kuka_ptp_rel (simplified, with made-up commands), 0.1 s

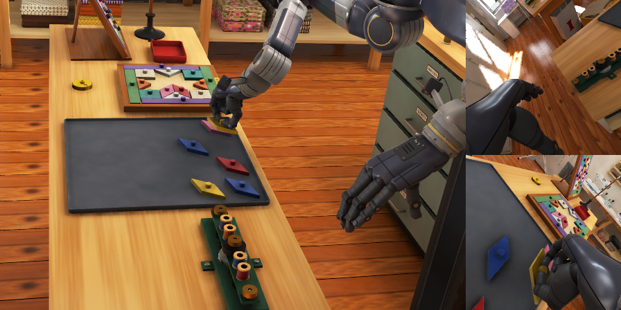R joints 57 90 -113 116 48 -96 132, 412 -323 55, 2 -5 -100, 40 -92 6, 2, tips 18 34 106, 18 58 108, 7 44 67, -10 41 59, -21 40 54. L joints -94 -66 142 127 79 -112 21, 335 348 251, 0 0 -100, -100 0 0, 96, tips 15 12 123, 21 -106 124, 4 -106 125, -13 -107 122, -28 -104 102. Torso joints 549. Base. Camera 812 1149 827, -25 -84 -49, -97 23 10

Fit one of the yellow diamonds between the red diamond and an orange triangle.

R: PTP_REL {A1 4.15, A2 1.58, A3 -1.22, A4 -0.68, A5 -1.37, A6 5.24, A7 -4.10}
R: GRIP(0.0)
L: PTP_REL {A1 0.16, A2 0.46, A3 -0.31, A4 0.12, A5 -0.38, A6 0.15, A7 -0.31}
SET_torso({t1 1.9})
